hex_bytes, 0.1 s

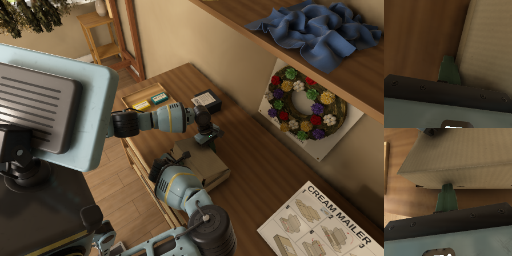R -26 852 482, 29 77 57, 73 21 -65, 0. L 125 908 587, 32 91 -27, -79 10 -60, 0. Base. Camera 946, 2 78 62, 100 -3 0

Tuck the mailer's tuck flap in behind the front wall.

7DB7DF7B1800800800FD87FA802807800800800FC2800800800
